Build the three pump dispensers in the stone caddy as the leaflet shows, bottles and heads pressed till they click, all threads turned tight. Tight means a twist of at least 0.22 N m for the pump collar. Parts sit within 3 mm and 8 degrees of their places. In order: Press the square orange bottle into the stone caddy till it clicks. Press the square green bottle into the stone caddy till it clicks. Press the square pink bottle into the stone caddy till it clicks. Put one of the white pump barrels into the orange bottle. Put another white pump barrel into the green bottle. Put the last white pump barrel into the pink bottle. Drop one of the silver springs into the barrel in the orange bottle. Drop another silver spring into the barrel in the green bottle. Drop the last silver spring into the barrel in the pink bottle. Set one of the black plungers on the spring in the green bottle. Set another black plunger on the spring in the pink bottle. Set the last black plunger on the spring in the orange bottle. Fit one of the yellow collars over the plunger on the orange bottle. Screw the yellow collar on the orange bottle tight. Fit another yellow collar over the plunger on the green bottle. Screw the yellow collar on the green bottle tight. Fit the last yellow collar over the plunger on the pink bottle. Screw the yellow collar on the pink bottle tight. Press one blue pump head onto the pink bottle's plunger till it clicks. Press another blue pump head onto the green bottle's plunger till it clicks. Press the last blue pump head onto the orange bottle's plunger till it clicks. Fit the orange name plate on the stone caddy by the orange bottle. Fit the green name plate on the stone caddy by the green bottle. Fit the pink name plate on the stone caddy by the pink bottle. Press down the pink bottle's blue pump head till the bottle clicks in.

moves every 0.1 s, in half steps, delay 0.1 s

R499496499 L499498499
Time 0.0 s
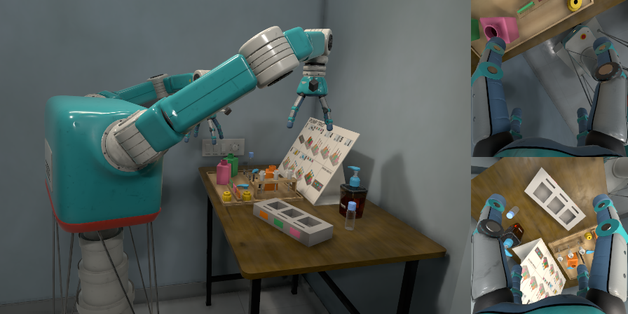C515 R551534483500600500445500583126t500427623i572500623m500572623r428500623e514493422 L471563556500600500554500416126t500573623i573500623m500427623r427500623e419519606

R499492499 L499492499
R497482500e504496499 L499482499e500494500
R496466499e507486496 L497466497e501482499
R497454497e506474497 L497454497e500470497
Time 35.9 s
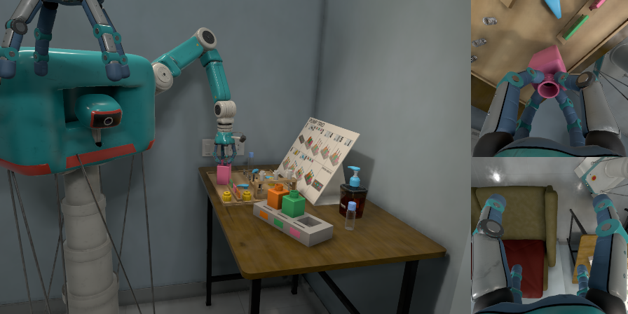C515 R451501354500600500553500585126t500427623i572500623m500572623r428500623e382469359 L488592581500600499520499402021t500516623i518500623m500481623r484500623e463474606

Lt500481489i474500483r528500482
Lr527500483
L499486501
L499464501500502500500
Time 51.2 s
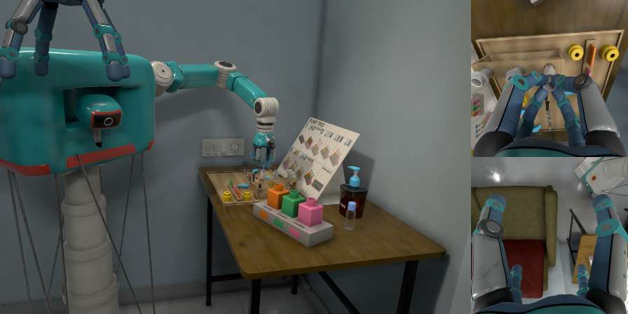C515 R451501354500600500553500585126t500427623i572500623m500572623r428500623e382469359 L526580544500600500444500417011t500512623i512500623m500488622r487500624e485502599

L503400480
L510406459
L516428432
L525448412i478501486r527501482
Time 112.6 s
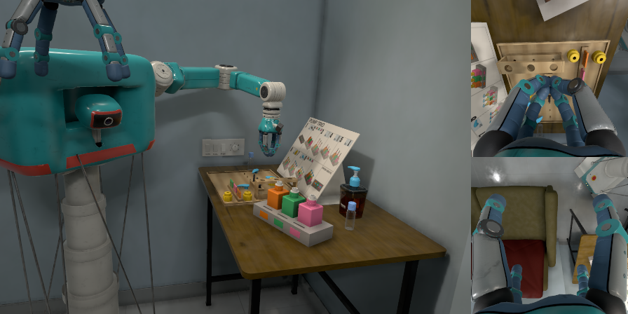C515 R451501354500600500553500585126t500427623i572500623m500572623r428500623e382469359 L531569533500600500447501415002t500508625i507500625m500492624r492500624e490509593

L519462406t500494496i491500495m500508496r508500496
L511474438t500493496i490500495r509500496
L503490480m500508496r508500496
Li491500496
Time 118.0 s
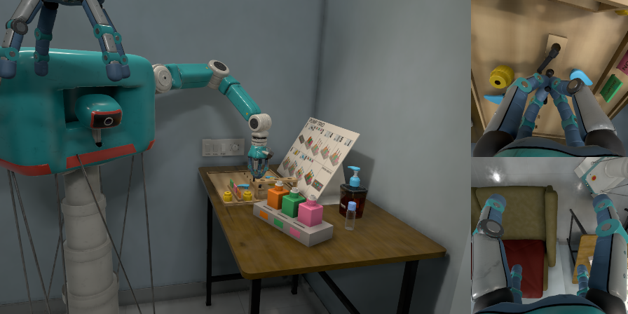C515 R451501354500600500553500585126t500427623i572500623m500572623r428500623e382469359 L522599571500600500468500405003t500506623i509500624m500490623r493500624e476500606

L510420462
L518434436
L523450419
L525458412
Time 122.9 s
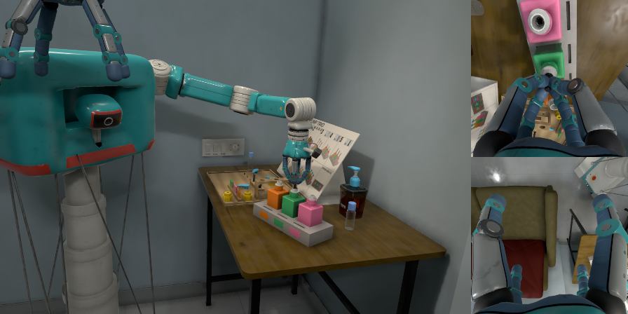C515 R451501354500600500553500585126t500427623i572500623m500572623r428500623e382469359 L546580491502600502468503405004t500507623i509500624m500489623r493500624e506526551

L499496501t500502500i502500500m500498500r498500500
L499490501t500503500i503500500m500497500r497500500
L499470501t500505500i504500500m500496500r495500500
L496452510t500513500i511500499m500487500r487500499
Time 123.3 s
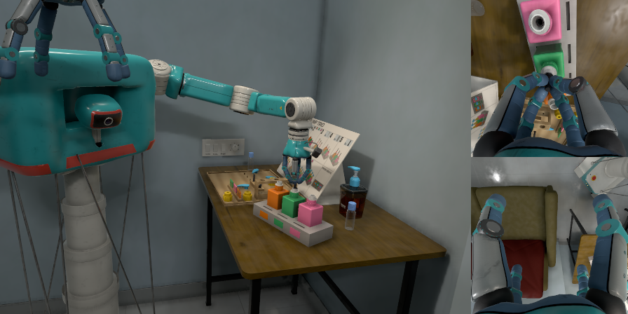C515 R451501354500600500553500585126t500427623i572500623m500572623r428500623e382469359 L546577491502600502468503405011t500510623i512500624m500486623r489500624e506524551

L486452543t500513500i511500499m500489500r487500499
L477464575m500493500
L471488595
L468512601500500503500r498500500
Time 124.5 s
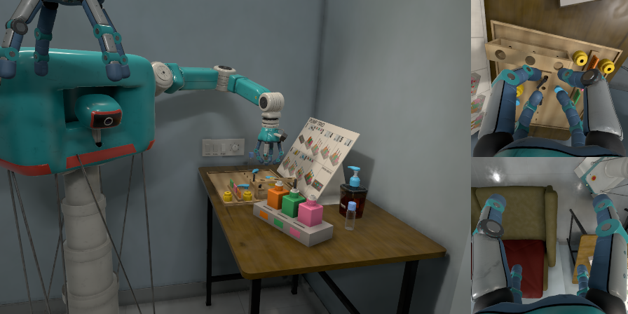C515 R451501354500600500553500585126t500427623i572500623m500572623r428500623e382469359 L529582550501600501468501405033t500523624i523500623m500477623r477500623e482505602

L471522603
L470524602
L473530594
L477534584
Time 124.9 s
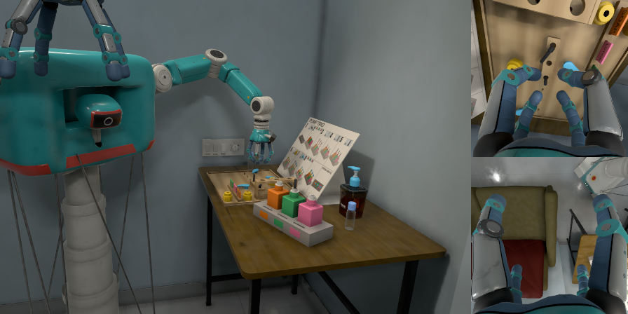C515 R451501354500600500553500585126t500427623i572500623m500572623r428500623e382469359 L522588573500600501468501405033t500523624i523500623m500477623r477500623e474491606

L485536555
L493532527
L496520510
hold
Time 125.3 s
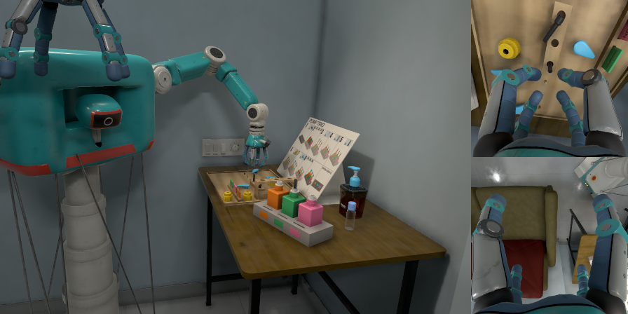C515 R451501354500600500553500585126t500427623i572500623m500572623r428500623e382469359 L520595581500600501468500405033t500523624i523500623m500477623r477500623e473492607

L499496499499500499500
L499496499
hold
L499502501t500494500i496500500m500505500r505500500
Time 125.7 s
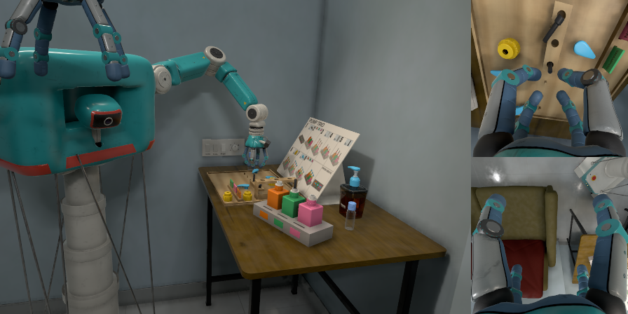C515 R451501354500600500553500585126t500427623i572500623m500572623r428500623e382469359 L520595580500600500468500405033t500523624i523500623m500477623r477500623e473492607

L499514501
L499528501t500494500i495500500r505500500
L499538501t500494500i495500500m500505500r506500500
L500540500t500494500i495500500m500505500r506500500
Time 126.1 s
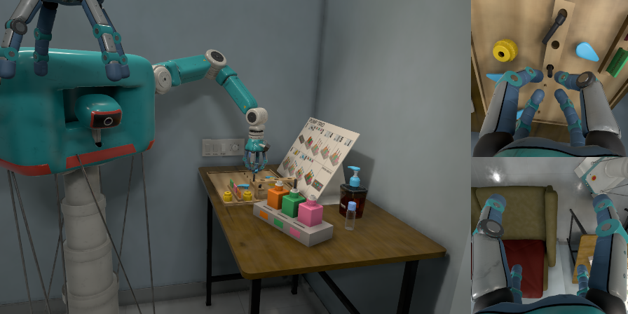C515 R451501354500600500553500585126t500427623i572500623m500572623r428500623e382469359 L520600580500600500468500405021t500516624i519500623m500482623r482500623e474497607

L500532500t500494500i495500500m500505500r506500500
L500520500t500494500i495500500m500505500r506500500
Lt500494500i495500500m500505500r506500500
L499500501t500494499i495500500m500505500r506500499
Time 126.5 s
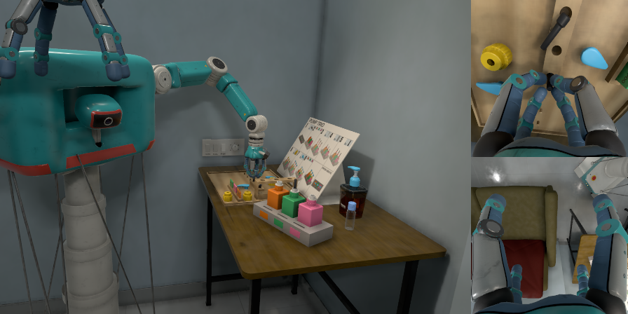C515 R451501354500600500553500585126t500427623i572500623m500572623r428500623e382469359 L520606580500600500468500405008t500509624i513500623m500487623r489500624e474502608

Lt500494499i495500500m500505500r507500499
Lt500499499i495500499m500501499r503500499
Li494500500r501500499
Lt500496498i497500498m500506497r505500497
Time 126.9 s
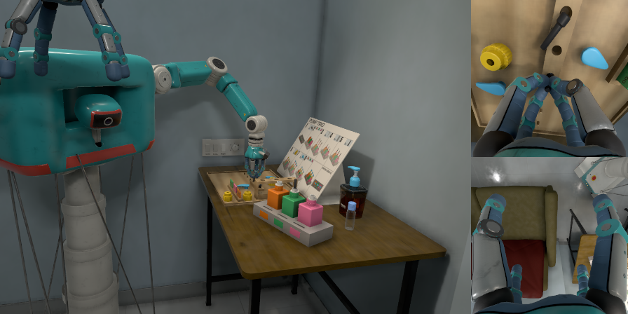C515 R451501354500600500553500585126t500427623i572500623m500572623r428500623e382469359 L520606580500600500468500405006t500507624i509500624m500488624r491500624e474502608

Lt500492497i493500496m500511496r510500495
Lt500491495i491500494m500513494r513500493
Lt500492496r512500494
hold
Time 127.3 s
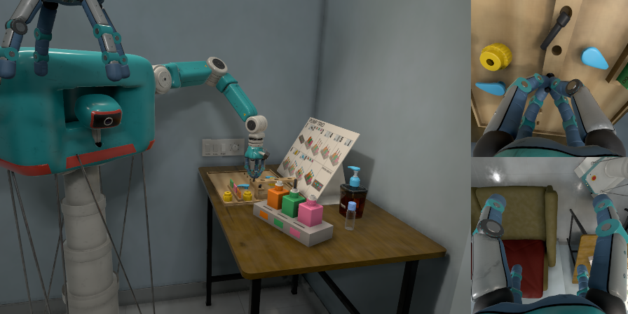C515 R451501354500600500553500585126t500427623i572500623m500572623r428500623e382469359 L520606580500600500468500405003t500506623i508500623m500489624r492500623e474502608

hold
hold
L500494500
L500478500
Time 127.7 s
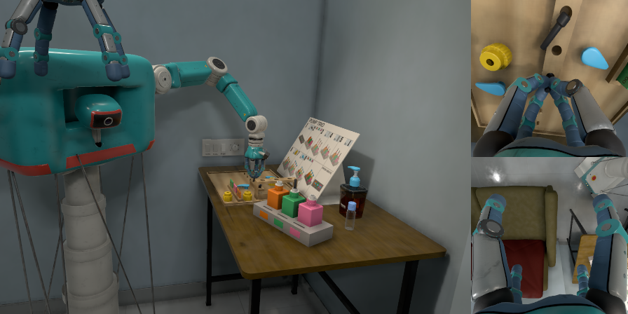C515 R451501354500600500553500585126t500427623i572500623m500572623r428500623e382469359 L520606580500600500468500405003t500506624i508500623m500489624r492500624e474502608

L500456497
L503434489
L505424474
L515430448
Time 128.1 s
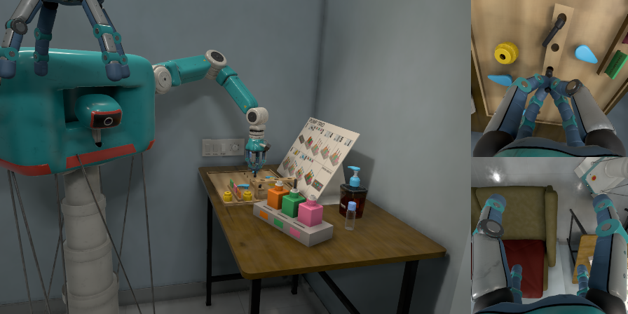C515 R451501354500600500553500585126t500427623i572500623m500572623r428500623e382469359 L521593577501600500468500405003t500506624i508500623m500489624r492500624e473492607

L523446425
L529460413
L530466409
L532468408499500501500
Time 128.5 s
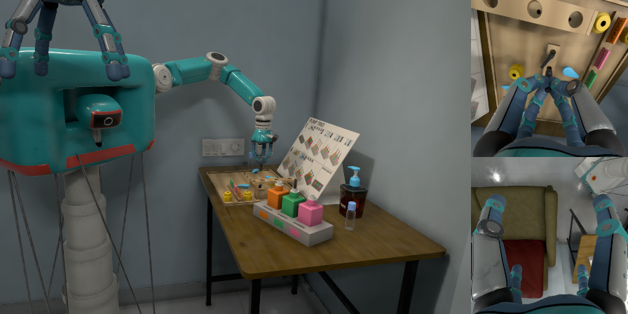C515 R451501354500600500553500585126t500427623i572500623m500572623r428500623e382469359 L527584559501600500468500405003t500506624i508500623m500489624r492500624e478500604

L530470409
L530470409
L530470409
L530470409
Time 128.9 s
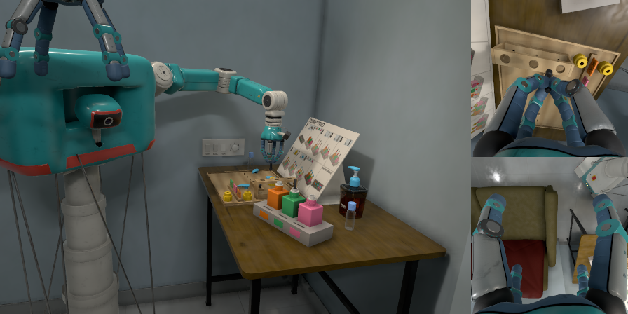C515 R451501354500600500553500585126t500427623i572500623m500572623r428500623e382469359 L534577539500600500468500405003t500506624i508500623m500489624r492500624e489513595

L532470408
L530470409i492500496m499512494
L530468409m499512494
L530468409m499512494
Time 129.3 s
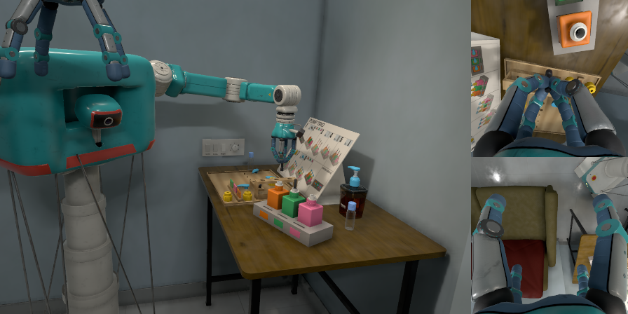C515 R451501354500600500553500585126t500427623i572500623m500572623r428500623e382469359 L542571518500600500468500405003t500506624i508500623m500489624r492500624e500519577

L532468408m498512494
L530470409m498512494
L530468409m498512494
L530468409m498512494
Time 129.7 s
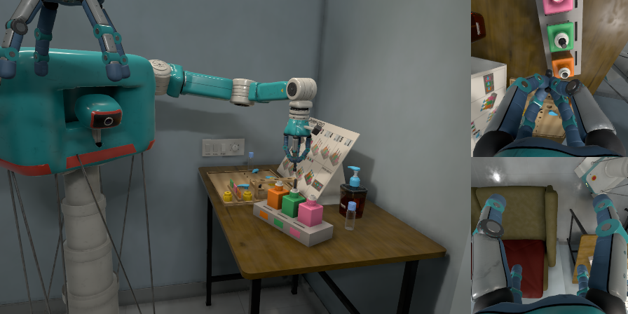C515 R451501354500600500553500585126t500427623i572500623m500572623r428500623e382469359 L549565497500600500468500405003t500506624i508500623m500489624r492500624e507519556

L532472408m498512494
L528488415m498512494
L525506426t499492495i491500495m498513493r513500493
L515522456i492500496m498512494r512500493
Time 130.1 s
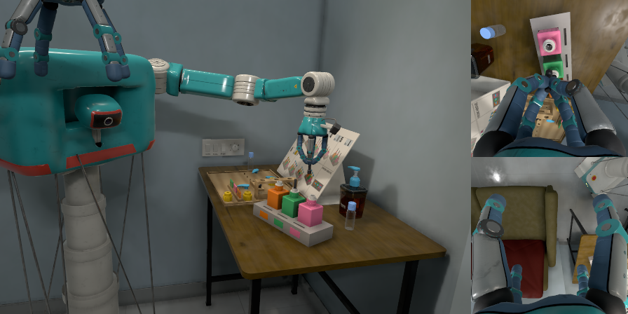C515 R451501354500600500553500585126t500427623i572500623m500572623r428500623e382469359 L555563478500600500468500405003t500506624i508500623m500489624r492500624e508515533

L506528483m498512494
L501520499m498512494
Lt499492496m498512494
L499498501500500500500t499492496m498512494
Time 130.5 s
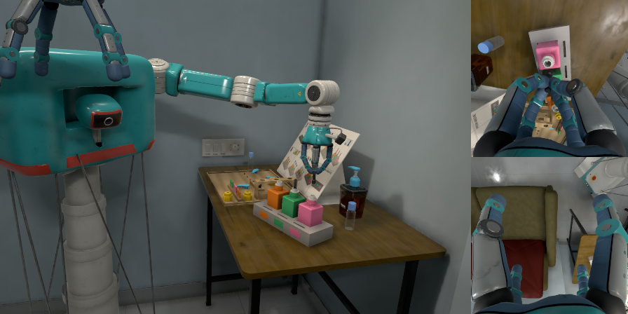C515 R451501354500600500553500585126t500427623i572500623m500572623r428500623e382469359 L556567476500600500468500405003t500506623i508500623m500489624r492500624e507517530

Lt499492496m498512494
Lt499492496m498512494
Lt499492496m498512494
L499498501508500500500t499492496m498512494
L500502503517500500500t499492496m498512494
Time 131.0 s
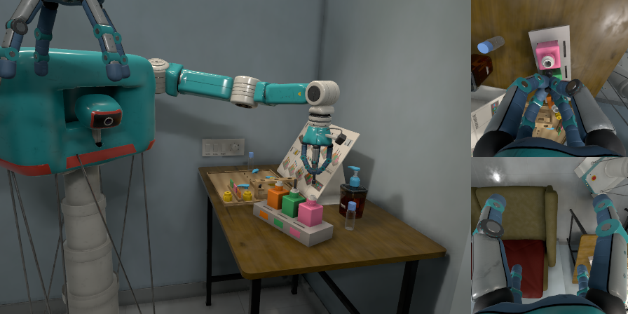C515 R451501354500600500553500585126t500427623i572500623m500572623r428500623e382469359 L556567476500600501468501405003t500506624i508500623m500489624r492500624e507516528

L500502500m498512494
L500504500504500499500m498512494
L499512501t499492495m498512494
L497520500t499492495m498512494
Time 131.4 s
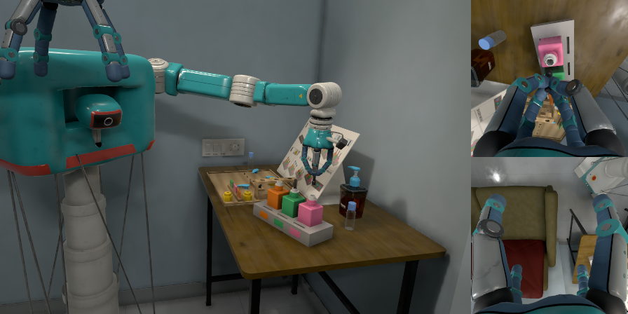C515 R451501354500600500553500585126t500427623i572500623m500572623r428500623e382469359 L557569476501600508468508406003t500506624i508500623m500489624r492500624e506516525

L497528500m498512494r513500493
L499530501t499492496m498512494
L500526503t499492496m498512494
L499520501t499492496m498512494
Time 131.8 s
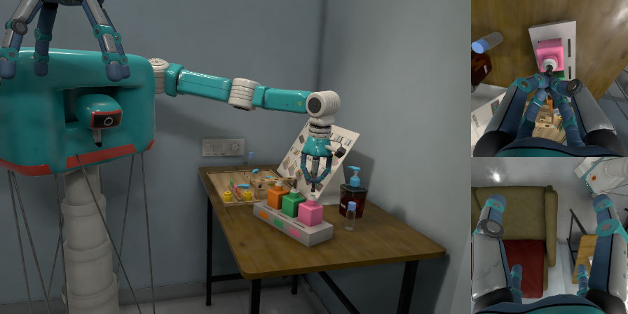C515 R451501354500600500553500585126t500427623i572500623m500572623r428500623e382469359 L556575476501600508468508406003t500506624i508500623m500489624r492500624e506519524

L497518500t499492496m498512494
L496518501t499492496m498512494
L496510501t499492496m498512494
L499500501i493499496m498512494
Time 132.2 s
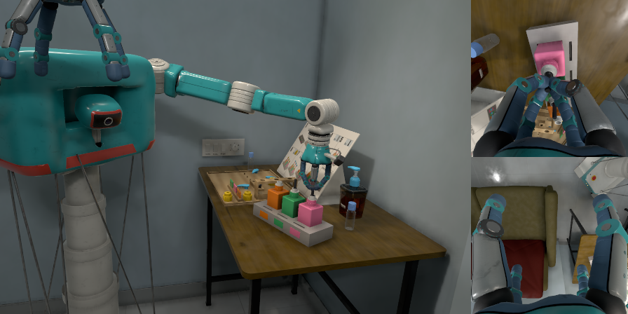C515 R451501354500600500553500585126t500427623i572500623m500572623r428500623e382469359 L556580476501600508468508406003t500506624i508500623m500489624r492500624e505521524

Lt499492495m498512494
Lt499492495m498512494
Lt499494497i495500497m498509496r510500495
L499498501t500498499i498500499m499503498r503500498
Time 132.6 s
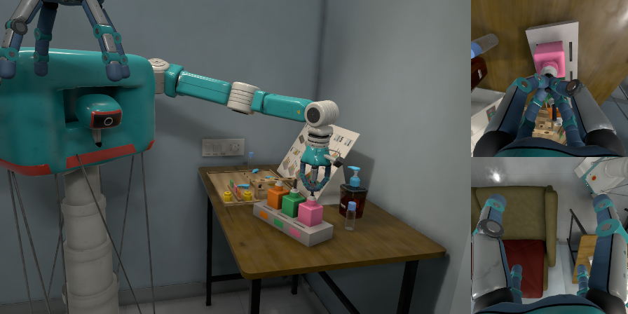C515 R451501354500600500553500585126t500427623i572500623m500572623r428500623e382469359 L556580476501600508468508406003t500506624i508500623m500489624r492500624e505521524

Lt500501500i501500500m500499500r499500500
Lt500502500i502500500m500498500r498500500
L499492501t500503500i503500500m500497500r497500500
L499474501t500504500i504500500m500496500r496500500
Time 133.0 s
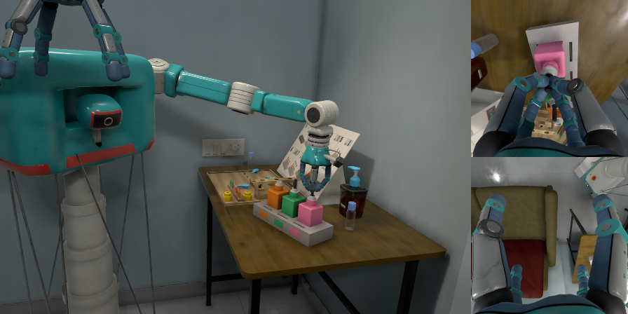C515 R451501354500600500553500585126t500427623i572500623m500572623r428500623e382469359 L556580476501600508468508406008t500508624i510500623m500487624r490500624e505521524

L496454507500496500500t500512499i511500500m500490499r490500499
L486450531500488500500i508500500m500493499
L478456562499480499500m500496499
L471480587499474499500
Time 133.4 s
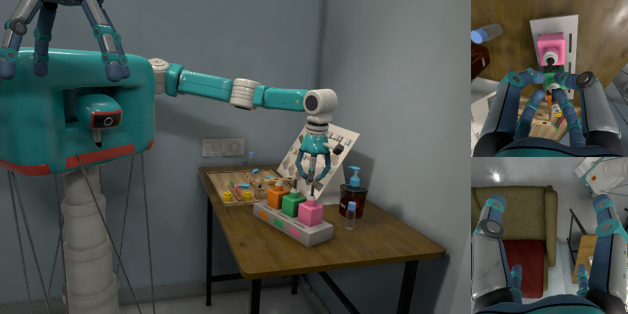C515 R451501354500600500553500585126t500427623i572500623m500572623r428500623e382469359 L554571483501600508476508403026t500519623i519500623m500480623r481500623e508519535

L467504596499472499500m500501500r499500500
L465516598497472500500
L465518598496474499500
L465518598496474499500
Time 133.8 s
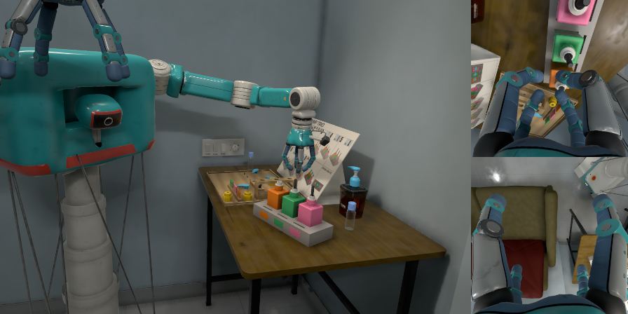C515 R451501354500600500553500585126t500427623i572500623m500572623r428500623e382469359 L547573504501600506497506400026t500520623i519500623m500480623r480500623e505521561

L465518598497474500500
L467518596499474499500
L467518596499472499500e457494587
L467518596497474500500e453486582
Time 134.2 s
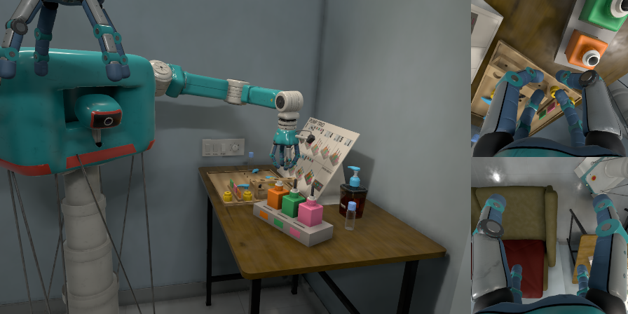C515 R451501354500600500553500585126t500427623i572500623m500572623r428500623e382469359 L540578526501600504518504402026t500520623i519500623m500480623r480500623e497520583

L467518599497474500500
L465518598497472500500
L467518596497472500500
L468520598497474500500
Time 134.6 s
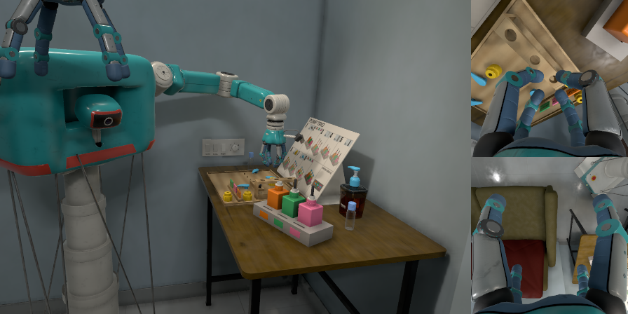C515 R451501354500600500553500585126t500427623i572500623m500572623r428500623e382469359 L532583548500600502538501408026t500520623i519500623m500480623r480500623e485511599

L470524594497474500500
L472538579497474500500
L479552564500478500500
L489550537500484500500
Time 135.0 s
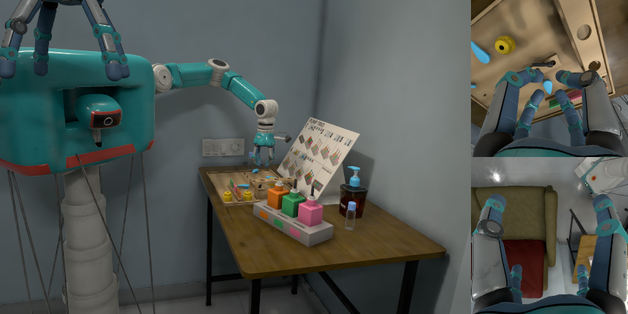C515 R451501354500600500553500585126t500427623i572500623m500572623r428500623e382469359 L527591566500600500555500416026t500520623i519500623m500480623r480500623e477503606

L496540513500492500500
L497522503
hold
hold
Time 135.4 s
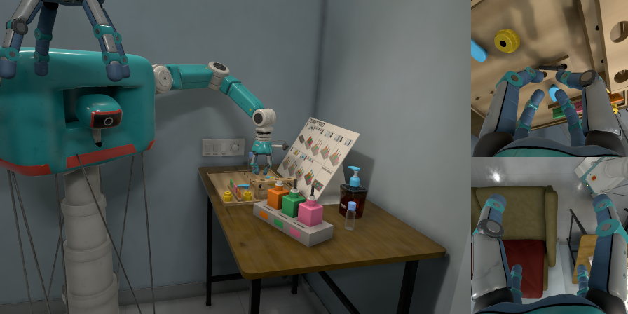C515 R451501354500600500553500585126t500427623i572500623m500572623r428500623e382469359 L526597567500600500558500418026t500520623i519500623m500480623r480500623e477506606

L500498500
L500500500
L500514503500504500500
L501530504500506500500
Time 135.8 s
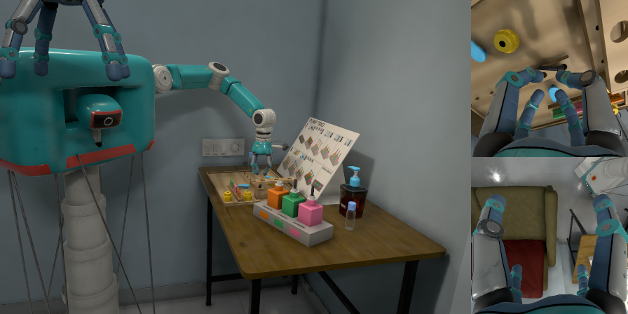C515 R451501354500600500553500585126t500427623i572500623m500572623r428500623e382469359 L526599567500600500557500418026t500520623i519500623m500480623r480500623e477507606

L500542503500508500500
L500546503500506500500
L499536501500504500500
L499524501
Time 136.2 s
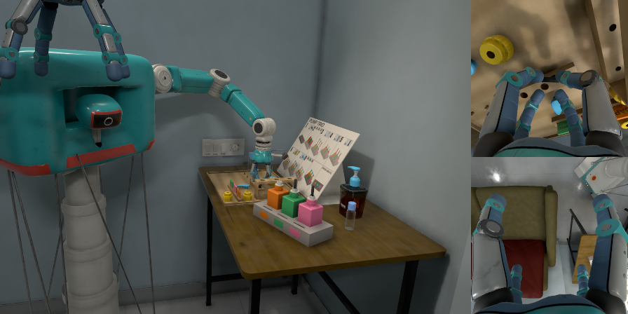C515 R451501354500600500553500585126t500427623i572500623m500572623r428500623e382469359 L526608568500600500553500415026t500520623i519500623m500480623r480500623e478515605

L500510500
L500502500
hold
hold
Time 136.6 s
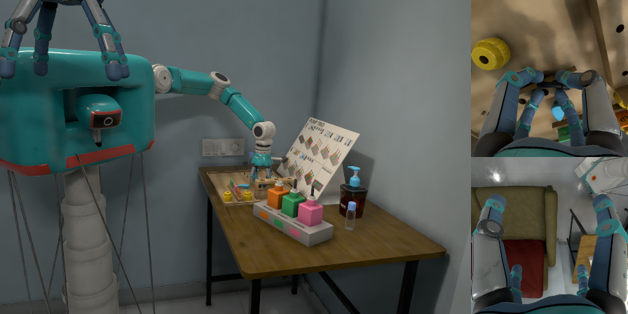C515 R451501354500600500553500585126t500427623i572500623m500572623r428500623e382469359 L526610568500600500553500415026t500520623i519500623m500481623r480500623e478516605

hold
Lt500497500i497500500m500503500r503500500
Lt500495500i495500500m500504500r504500500
Li495500500m500504500r504500500
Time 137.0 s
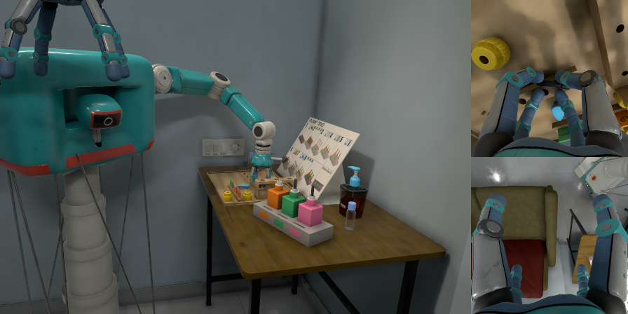C515 R451501354500600500553500585126t500427623i572500623m500572623r428500623e382469359 L526610568500600500553500415022t500518623i518500623m500482623r482500623e478516605

Lt500496500i496500500m500504500r504500500
Lt500498499i496500498m500503499r503500499
Lt500495498i491500496m500508497r508500497
Lt500492496i489500494m500511495r511500495
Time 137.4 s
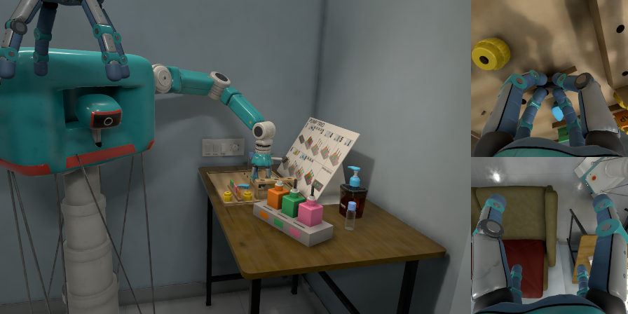C515 R451501354500600500553500585126t500427623i572500623m500572623r428500623e382469359 L526610568500600500553500415014t500514622i512500622m500487622r486500622e478516605

Lt500496499i495500498m500505498r505500498
Lt500496498i496500498m500504498r505500498
Lt500496498i495500498m500504498
L497498500
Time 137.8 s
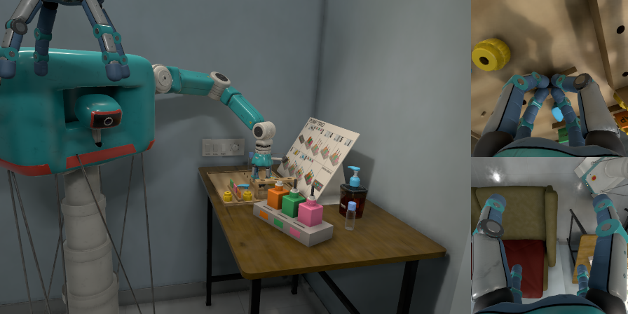C515 R451501354500600500553500585126t500427623i572500623m500572623r428500623e382469359 L526610568500600500553500415010t500512622i510500621m500489621r488500622e478516605

hold
Lt500495497i494500496m500506497r507500496
L496498501t500493496i492500495m500508496r508500495
L490492504i491500495r509500495
L483488509500504500500t500495498i493500497m500506497r506500497
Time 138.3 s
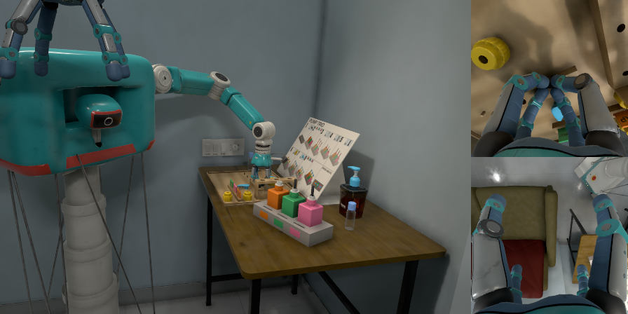C515 R451501354500600500553500585126t500427623i572500623m500572623r428500623e382469359 L525610568500600500553500415008t500511621i510500621m500489621r490500620e478515605

L483490509500516500500t500497499m500507497
L487494507500528500500i492500496
L492496506500534500500t500496498m500507496
L492496506500536500500
